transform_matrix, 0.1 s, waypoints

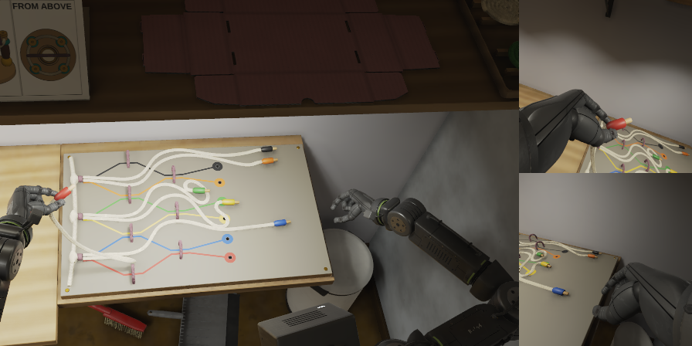R 512 -310 82, 8 57 -82, 99 -14 0, 12, tips 13 22 104, 13 57 105, 5 36 63, -8 34 56, -17 32 50. L 525 331 342, 33 -75 -58, -91 -41 1, 4, tips 14 -27 105, 13 -51 106, 6 -38 52, -8 -37 47, -18 -35 43. Base. Camera -134 275 1385, 50 -27 -82, -28 -95 14
right matrix: 0.111 0.991 0.079 0.512 0.809 -0.136 0.571 -0.310 0.577 0.000 -0.817 0.082; gripper: 0.012; thumb: 0.013 0.022 0.104; index: 0.013 0.057 0.105; middle: 0.005 0.036 0.063; ring: -0.008 0.034 0.056; little: -0.017 0.032 0.050
left matrix: 0.247 -0.910 0.332 0.525 -0.520 -0.414 -0.748 0.331 0.818 0.012 -0.575 0.342; gripper: 0.004; thumb: 0.014 -0.027 0.105; index: 0.013 -0.051 0.106; middle: 0.006 -0.038 0.052; ring: -0.008 -0.037 0.047; little: -0.018 -0.035 0.043
base: 0.000 0.000 0.000

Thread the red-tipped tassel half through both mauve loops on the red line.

right matrix: 0.109 0.992 0.066 0.512 0.812 -0.127 0.570 -0.311 0.573 -0.009 -0.819 0.082; thumb: 0.013 0.022 0.105; index: 0.013 0.058 0.105; ring: -0.008 0.034 0.055; little: -0.018 0.032 0.051
left matrix: 0.332 -0.848 0.413 0.525 -0.516 -0.530 -0.673 0.377 0.789 0.011 -0.614 0.325; gripper: 0.000; thumb: 0.015 -0.040 0.101; index: 0.015 -0.037 0.102; middle: 0.005 -0.038 0.053; ring: -0.008 -0.036 0.047
